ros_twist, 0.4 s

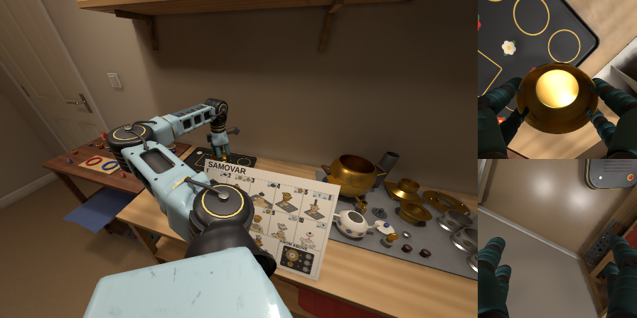R 330 -478 1135, 0 0 -100, 0 100 0, 112, tips 19 -66 131, 19 66 131, -19 66 131, -19 -66 131. L 111 672 975, 2 0 -100, 19 -98 0, 71, tips 19 43 131, 19 -44 131, -19 -43 131, -19 43 131. Base. Head 78 36. Camera 69 86 1387, 17 79 -59, 98 -21 0

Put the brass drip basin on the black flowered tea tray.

right_twist: {linear: {x: -0.001, y: 0.000, z: 0.000}, angular: {x: 0.00, y: 0.00, z: 0.00}}
right_gripper: {position: 0.112}
right_thumb: {thumb_x: 0.000, thumb_y: 0.000, thumb_z: 0.000}
right_index: {index_x: 0.000, index_y: 0.000, index_z: 0.000}
right_middle: {middle_x: 0.000, middle_y: 0.000, middle_z: 0.000}
right_ring: {ring_x: 0.000, ring_y: 0.000, ring_z: 0.000}
left_twist: {linear: {x: -0.143, y: 0.106, z: -0.113}, angular: {x: 0.00, y: -0.01, z: 0.15}}
left_gripper: {position: 0.057}
left_thumb: {thumb_x: 0.000, thumb_y: 0.000, thumb_z: 0.000}
left_index: {index_x: 0.000, index_y: 0.000, index_z: 0.000}
left_middle: {middle_x: 0.000, middle_y: 0.000, middle_z: 0.000}
left_ring: {ring_x: 0.000, ring_y: 0.000, ring_z: 0.000}
cmd_vel: {linear: {x: 0.000, y: 0.000}, angular: {z: 0.000}}
head: {pan: 0.00, tilt: 0.00}
